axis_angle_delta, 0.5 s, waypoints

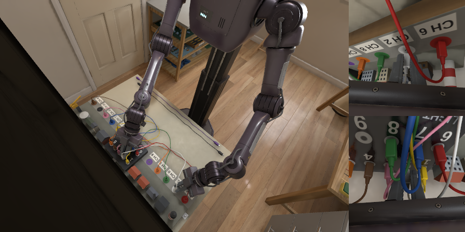R 660 39 897, 58 19 -79, -31 95 0, 11. L 579 319 869, 52 -31 -79, 51 86 0, 11. Base. Camera 738 342 1661, -45 -32 -84, -70 71 10

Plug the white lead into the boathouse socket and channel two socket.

right position: -0.8 -0.3 -2.5; rotation: -0.24 0.97 -0.04 2.8; gripper: 0.0
left position: -0.7 0.3 -2.4; rotation: 0.51 0.86 0.05 2.9; gripper: 0.0
base: 0.0 0.0 0.0
